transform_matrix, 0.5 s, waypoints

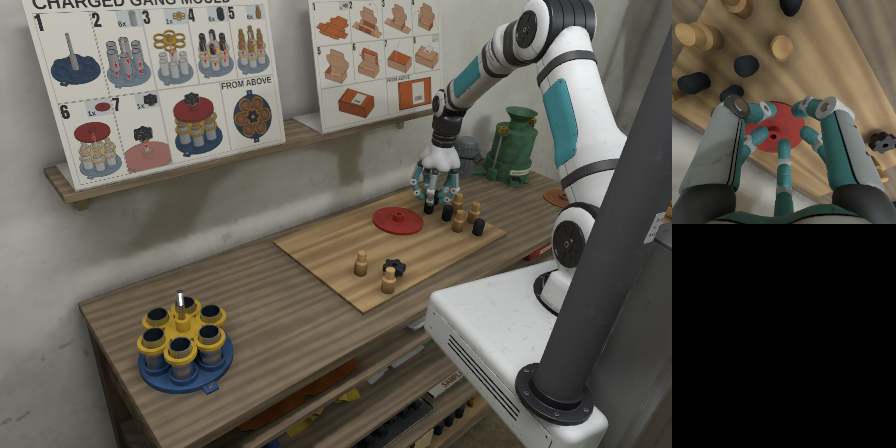R 639 -149 112, 0 0 -100, -14 99 0, 42, tips 0 -29 147, 27 -9 147, 17 23 147, -17 24 146, -28 -9 147. Base. Camera -305 629 723, 76 -40 -52, -42 -90 7
matrix: -0.990 -0.141 -0.001 0.639 -0.141 0.990 0.001 -0.149 0.001 0.001 -1.000 0.112; gripper: 0.042; thumb: 0.000 -0.029 0.147; index: 0.027 -0.009 0.147; middle: 0.017 0.023 0.147; ring: -0.017 0.024 0.146; little: -0.028 -0.009 0.147
base: 0.000 0.000 0.000

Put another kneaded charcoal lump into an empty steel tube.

matrix: -0.994 -0.107 -0.002 0.661 -0.107 0.994 0.001 -0.230 0.001 0.001 -1.000 0.088; gripper: 0.043; thumb: 0.000 -0.028 0.147; index: 0.027 -0.009 0.146; middle: 0.017 0.024 0.146; little: -0.028 -0.009 0.146
base: -0.001 -0.001 0.000
